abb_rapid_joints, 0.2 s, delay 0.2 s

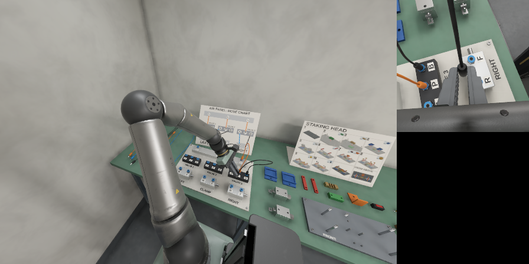R joints 32 35 -61 127 -14 43 111, -51 -366 149, -64 11 -76, 18 98 0, 11. Torso joints 507. Base. Head -67 39. Camera -33 71 729, 31 -71 -63, -92 -40 0
MoveAbsJ [31.7,35.2,-61.1,126.7,-13.8,43.4,111.3], vmax, fine, tool0;
g_MoveTo 11.4;
Set_torso [506.6];
Set_base [0.0,0.0,0.0];
Set_head [-66.5,39.0];

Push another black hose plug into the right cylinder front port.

MoveAbsJ [33.7,45.6,-60.3,132.3,-15.7,32.6,114.5], vmax, fine, tool0;
g_MoveTo 0.4;
